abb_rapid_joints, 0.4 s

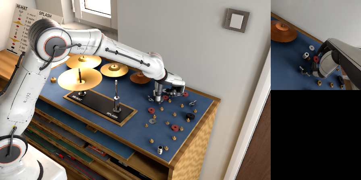R joints 23 27 95 14 24 -34, 721 -229 10, 3 -1 -100, 98 -20 3, 17, tips 24 39 154, 24 94 156, 9 62 105, -14 57 93, -31 56 85. Torso joints 365. Base. Camera -180 -644 752, 68 45 -58, 56 -83 2
MoveAbsJ [23.1,27.0,95.2,14.0,24.1,-33.9], vmax, fine, tool0;
g_MoveTo 17.2;
Set_thumb [24.3,39.4,154.4];
Set_index [24.1,94.2,156.0];
Set_middle [8.6,61.6,105.1];
Set_ring [-13.7,56.8,93.4];
Set_little [-30.5,55.6,85.0];
Set_torso [365.5];
Set_base [0.0,0.0,0.0];

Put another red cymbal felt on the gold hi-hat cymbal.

MoveAbsJ [23.1,27.1,95.3,14.3,23.9,-34.1], vmax, fine, tool0;
g_MoveTo 10.5;
Set_thumb [24.3,42.8,154.3];
Set_index [25.4,87.1,156.1];
Set_middle [8.6,61.8,105.2];
Set_ring [-13.8,56.8,93.2];
Set_little [-30.3,55.6,85.2];
Set_base [0.0,-0.2,0.0];
